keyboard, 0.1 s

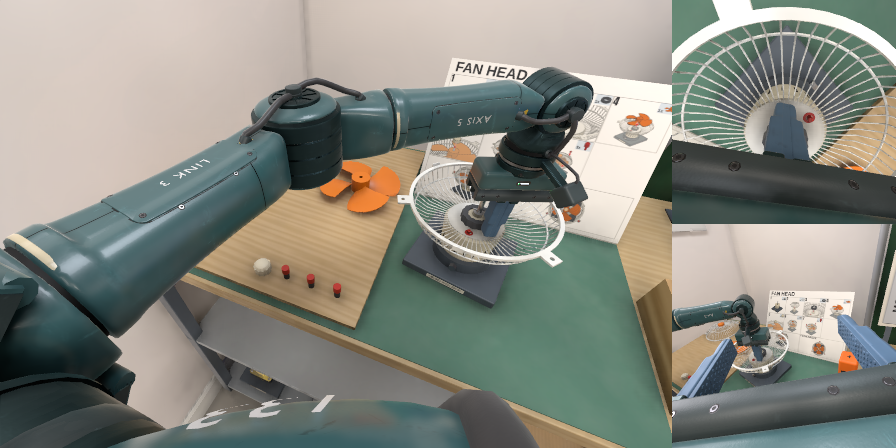R 423 88 73, -12 7 99, 99 -8 13, 110. L 253 363 359, 0 100 -2, -100 0 3, 0. Base. Head 23 45. Camera 1343, 0 70 71, 100 0 0

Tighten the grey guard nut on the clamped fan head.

L> r2 s1
